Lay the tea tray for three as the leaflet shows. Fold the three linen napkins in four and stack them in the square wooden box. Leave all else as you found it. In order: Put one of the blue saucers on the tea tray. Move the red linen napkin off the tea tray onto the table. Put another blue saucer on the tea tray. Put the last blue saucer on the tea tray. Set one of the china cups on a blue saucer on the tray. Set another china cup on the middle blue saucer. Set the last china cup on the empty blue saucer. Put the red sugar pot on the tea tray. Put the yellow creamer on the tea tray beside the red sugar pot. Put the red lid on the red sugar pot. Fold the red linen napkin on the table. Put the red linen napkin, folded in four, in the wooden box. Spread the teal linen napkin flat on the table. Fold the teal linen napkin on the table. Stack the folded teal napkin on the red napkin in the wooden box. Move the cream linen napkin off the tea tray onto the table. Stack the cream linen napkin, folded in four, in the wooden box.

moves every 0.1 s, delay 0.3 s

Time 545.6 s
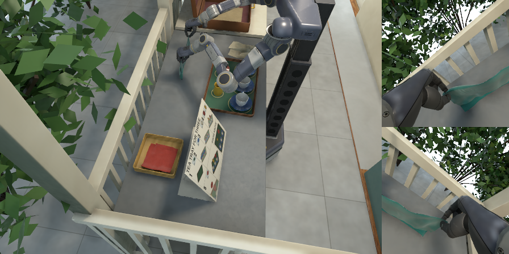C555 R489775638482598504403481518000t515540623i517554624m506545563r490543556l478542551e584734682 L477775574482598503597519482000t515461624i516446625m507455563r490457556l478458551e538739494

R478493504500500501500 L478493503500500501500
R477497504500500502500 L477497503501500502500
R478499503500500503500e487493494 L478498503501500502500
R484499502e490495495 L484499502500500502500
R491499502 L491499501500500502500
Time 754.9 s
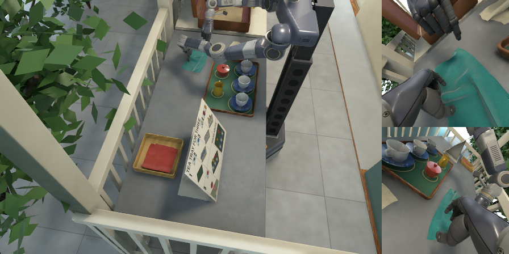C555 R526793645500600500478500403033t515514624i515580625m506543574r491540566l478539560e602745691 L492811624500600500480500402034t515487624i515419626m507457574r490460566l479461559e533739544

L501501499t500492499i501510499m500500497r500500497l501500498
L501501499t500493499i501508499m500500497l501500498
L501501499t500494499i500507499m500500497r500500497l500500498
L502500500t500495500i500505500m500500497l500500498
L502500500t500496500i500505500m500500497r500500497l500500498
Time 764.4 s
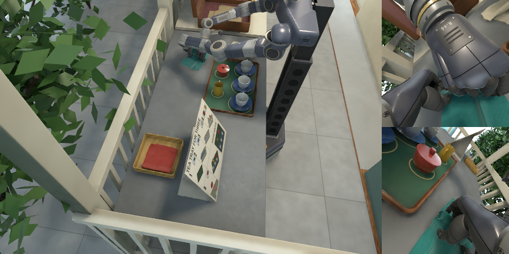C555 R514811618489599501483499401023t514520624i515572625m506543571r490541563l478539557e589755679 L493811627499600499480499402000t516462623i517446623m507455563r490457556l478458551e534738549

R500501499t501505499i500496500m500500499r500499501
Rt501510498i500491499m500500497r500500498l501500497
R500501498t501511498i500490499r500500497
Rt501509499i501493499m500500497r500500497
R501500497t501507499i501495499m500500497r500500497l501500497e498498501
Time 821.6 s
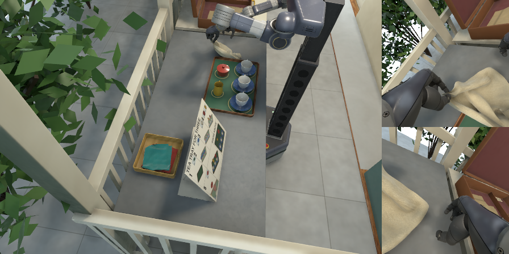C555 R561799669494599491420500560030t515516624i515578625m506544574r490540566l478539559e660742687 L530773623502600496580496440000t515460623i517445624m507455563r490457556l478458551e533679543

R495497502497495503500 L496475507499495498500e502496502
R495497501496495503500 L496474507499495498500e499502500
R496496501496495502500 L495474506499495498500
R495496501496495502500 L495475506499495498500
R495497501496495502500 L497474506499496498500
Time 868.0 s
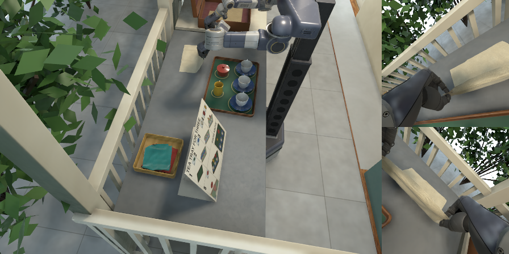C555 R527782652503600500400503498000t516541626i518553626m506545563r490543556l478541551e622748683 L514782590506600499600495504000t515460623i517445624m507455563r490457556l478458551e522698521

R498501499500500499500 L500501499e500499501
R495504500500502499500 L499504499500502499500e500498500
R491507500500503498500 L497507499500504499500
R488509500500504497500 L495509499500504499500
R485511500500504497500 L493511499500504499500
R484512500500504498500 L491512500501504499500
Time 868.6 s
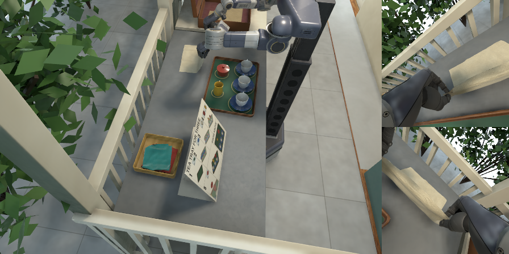C555 R525784653505600500400505501000t516541626i518553626m506545563r490543556l478541551e619748683 L513784590507600499600494501000t515460623i517445624m507455563r490457556l478458551e522698521

R484512500501503498500 L489512500501502499500
R484511500500502498500e481497500 L489512500500501498500
R484511501500501498500 L488511500
R484512502 L487511500500500499500
R484512501500500499500 L486512500500500498500e500505504
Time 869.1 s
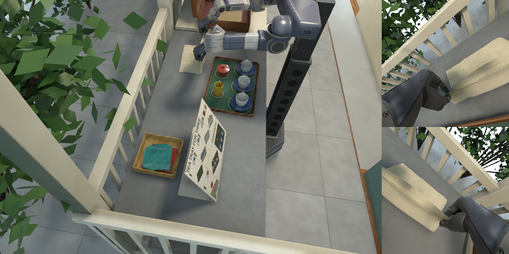C555 R516790653510599499401510507000t516541626i518553626m506545563r490543556l478541551e608748683 L508791591509600498599490495000t515460623i517445624m507455563r490457556l478458551e522702520

R484511501500500499500 L486512500500500498500
R484511502500500498500 L486511501500500499500
R484512501 L486511500501500498500
R484511501500500499500 L486511500501500498500
R484511501501500498500 L485511500500500499500
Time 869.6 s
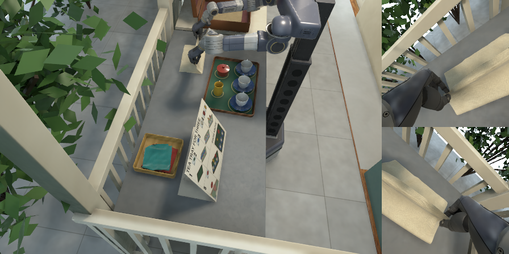C555 R506797655514599499401514507000t516541626i518553626m506545563r490543556l478541551e599747681 L500797592513599498599487495000t515460623i517445624m507455563r490457556l478458551e522706521

R484511501 L486512500500500498500
R484511502500500499500e481494494 L485512501500500498500
R485511502500500498500e480493494 L485511501500500498500
R487510501500500498500 L486509500500500498500
R490507500500500499500 L491507500
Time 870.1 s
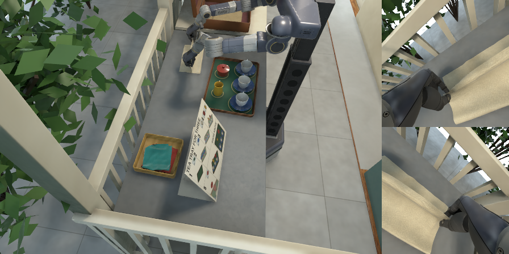C555 R497804656518598499402518507000t516541626i518553626m506545563r490543556l478541551e589745678 L491804592517598498598483495000t515460623i517445624m507455563r490457556l478458551e523712523

R494503500500500499500 L494504499
R498501500
L500500499
L501499499500500500500
L501499499
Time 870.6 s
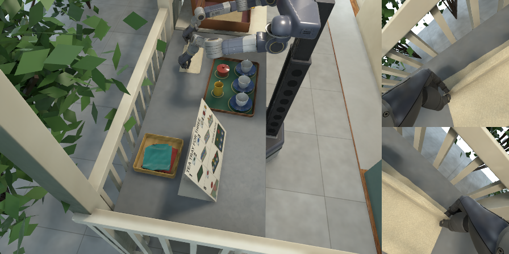C555 R492808657521598499402521506000t515541626i518553626m506545563r490543556l478541551e583744676 L486808593519598498598481495000t515460623i517445624m507455563r490457556l478458551e524715526

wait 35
L501500499
R500500500500500501500 L500501499
R499501500500500502500 L500502499500500502500
R499501500500500502500 L500502500500500503500
R499501500500500503500 L500502500501500502500
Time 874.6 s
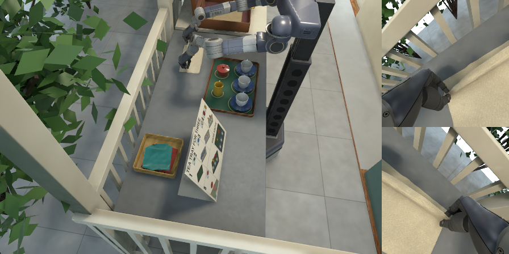C555 R492808657520598499402521506000t515541626i518553626m506545563r490543556l478541551e583744676 L486808593519598497598480495000t515460623i517445624m507455563r490457556l478458551e524715526

R499501500 L499502499501500502500e500499503
R500501499501500502500 L499502499500500502500
R500501499
L501500499500500501500
hold
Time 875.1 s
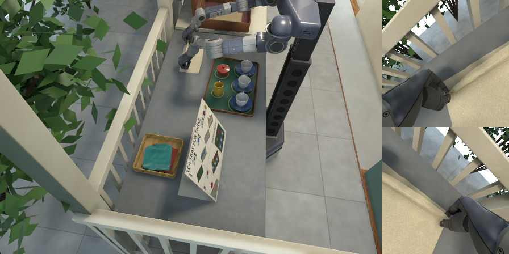C555 R491809657517599499402517506000t515541626i518553626m506545563r490543556l478541551e584745676 L485810593516599498599484495000t515460623i517445624m507455563r490457556l478458551e524715527

hold
R500498500500500502500 L500499499500500501500
R498499500500500503500t501512496i500489496m500500502r500499502l500499501 L498499499500500502500t501498499i500502499m500500502r500501502l500501501
R498499500500500503500t500499499i498501499m500500506r500499504l501498505 L498499499500500503500t500506501i499494501m500502504r500501504l501501503
R498499499500500503500t500501498i498500499m500497509r500497507l501497506 L498500499500500503500t500509501i499492501m499501509r500503507l501502507
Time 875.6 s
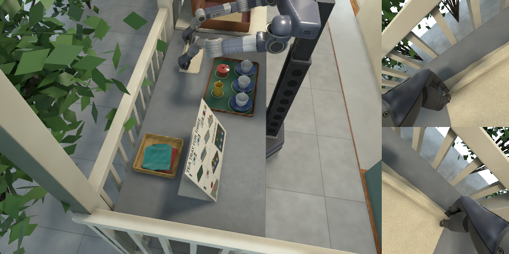C555 R490810657515599499401515506000t515541626i518553626m506545563r490543556l478541551e585745675 L485810593514599498599486495000t515460623i517445624m507455563r490457556l478458551e524715527

R497499499500500503500t501491498i498508499m500499508r500498507l501499507 L498500500500500503500t499515501i498486501m499501505r500502508l500501504
R497499499500500503500t501496499i499504500m500500506r500499505l500500504 L498499500500500503500t500507501i499495501m500500503r500501505
R498499499500500503500t501488499i499511499m500500502r500500502l500500503 L497499499501500503500t500511500i499490500m500500502r500500502l500500502
R498499499500500503500t500484500i499515500m500500501r500500502l500500501 L497499499501500503500t500507500r500500501
Rt500486500 Li500494500m500500502
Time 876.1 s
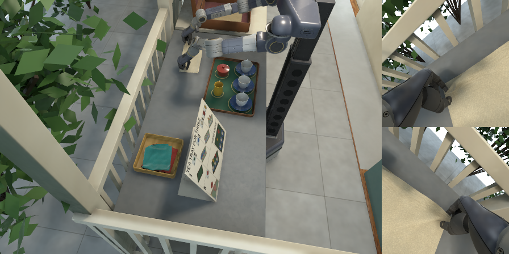C555 R488809657510600499401510506000t515537624i516557625m506543572r490540564l479539558e586747675 L483810593509600498599491495011t515471624i515435625m506456570r490460564l479460556e524715528

Lm500500502l500500501
Lm500500502
hold
Ll500501501
hold
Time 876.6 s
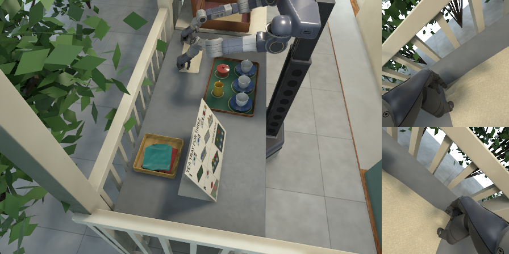C555 R487809657507600499400507506023t515520624i515573625m506543574r490540566l479539560e586747675 L482810593506600499600494495023t515479624i515427626m506457574r490460566l478460559e524716527

hold
R500499500501500501500 L501497499500500502500
R498498500501500502500 L501494499500501503500
R497498500500500503500 L501491498500501505500
R496497500500500504500 L502490498500501506500
R495497501500500505500 L500491499500501507500
R495497500500500505500 L495493499501501508500
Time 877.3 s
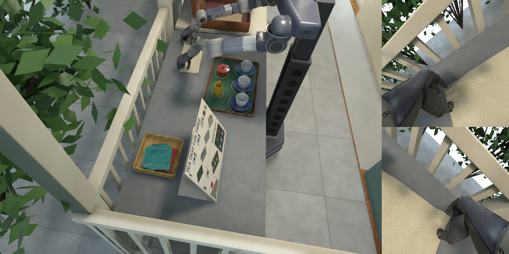C555 R486809658505600500400505506023t515520624i515573625m506543574r490540566l479539560e586747675 L482808593503600499600497494023t515480624i515427626m506457574r490460566l478461560e524714527

R496496500500501504500 L491495500501500508500e500498504
R496495501501500503500 L490498500500500507500
R497493501501499503500 L491500500500500506500
R498491501500499502500 L494502500500500505500
R500490501500498501500 L497504499
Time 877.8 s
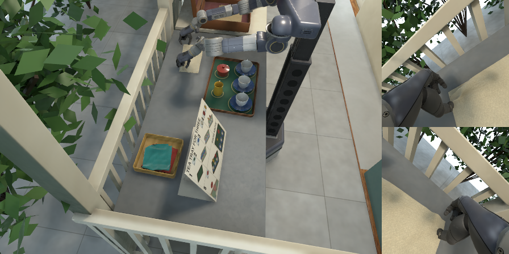C555 R483808658497600500400497507023t515520624i515573625m506543574r490540566l479539560e587748674 L478805593489599499599511493023t515480624i515427626m506457574r490460566l478461560e523713527

R502488500500496501500e499493507 L500506499
R503488500500496500500 L501507499
R502488501500496500500 L501507499
R501490501500497500500 L500506499
R502493500500498500500 L501504499
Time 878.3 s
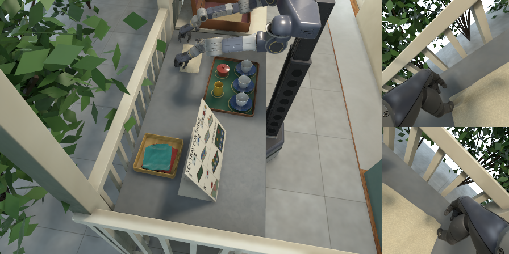C555 R482802659494600500400494502023t515520624i515573625m506543574r490540566l479539560e588746677 L476807594483599499598516493023t515480624i515427626m506457574r490460566l478461560e524716529

hold
R501498499
hold
hold
hold
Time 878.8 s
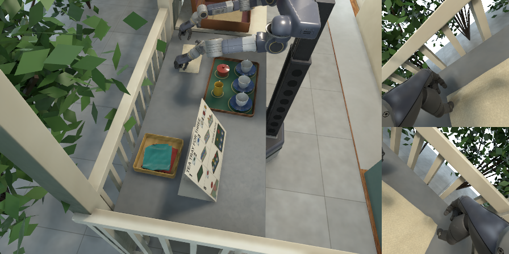C555 R483799660494600500400494498023t515520624i515573625m506543574r490540566l479539560e588745678 L475809594483599499598517493023t515480624i515427626m506457574r490460566l478461560e524717529

L501500500
L500500500
L499500500
L497500500
L496500500
L496499499
L496499499
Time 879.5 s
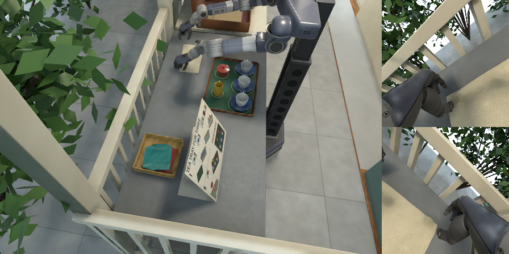C555 R483799660494600500400494498023t515520624i515573625m506543574r490540566l479539560e588745678 L474810594483599499598517493023t515480624i515427626m506457574r490460566l478461560e525718530

L496499499
L497499500e500499504
L497498499e500498503
L497496499e500498501
L498494499e500497499
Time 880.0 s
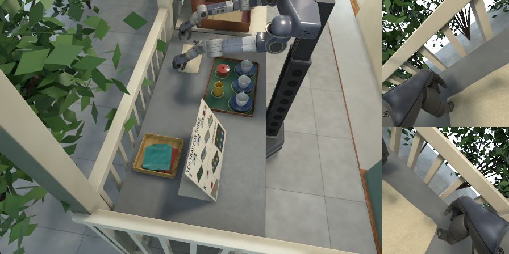C555 R483800659494600500400494498023t515520624i515573625m506543574r490540566l479539560e588745678 L472810594484599499598516493023t515480624i515427626m506457574r490460566l478461560e525718530

L499493499e499497501
L500494499
L501496499
L500497499
hold
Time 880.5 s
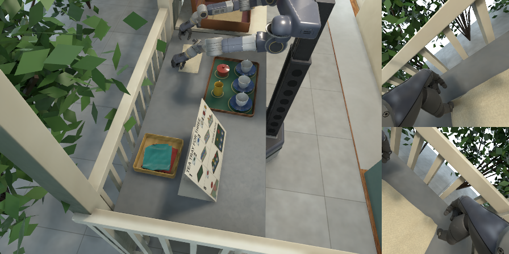C555 R483800660494600500400494498023t515520624i515573625m506543574r490540566l479539560e588745678 L471807594483599499598517493023t515480624i515427626m506457574r490460566l478461560e524716530

hold
hold
R503498498500498500500 L501497500500501500500
R505496497500495500500t500499500i500502500 L502495500500502499500
R508494495500491500500 L502492500500504498500
